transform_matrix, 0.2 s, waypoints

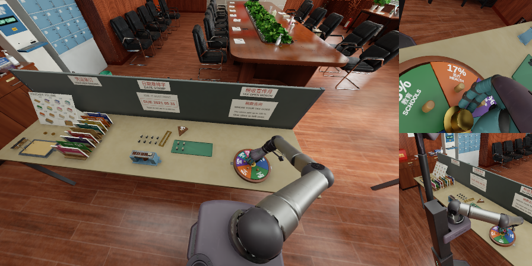R 519 -170 853, 0 -1 -100, -42 91 -1, 38, tips 15 20 124, 24 73 125, 6 73 125, -10 40 66, -21 39 60. Base. Head 8 51. Camera 19 162 1760, 62 9 -78, 14 -99 0
matrix: -0.908 -0.418 0.005 0.519 -0.418 0.908 -0.007 -0.170 -0.002 -0.008 -1.000 0.853; gripper: 0.038; thumb: 0.015 0.020 0.124; index: 0.024 0.073 0.125; middle: 0.006 0.073 0.125; ring: -0.010 0.040 0.066; little: -0.021 0.039 0.060
base: 0.000 0.000 0.000
head: 0.139 0.890

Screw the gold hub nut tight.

matrix: -0.604 -0.797 -0.002 0.521 -0.797 0.604 -0.006 -0.169 0.006 -0.002 -1.000 0.852; gripper: 0.037; thumb: 0.015 0.021 0.124; index: 0.024 0.074 0.125; ring: -0.010 0.040 0.065
head: 0.137 0.890
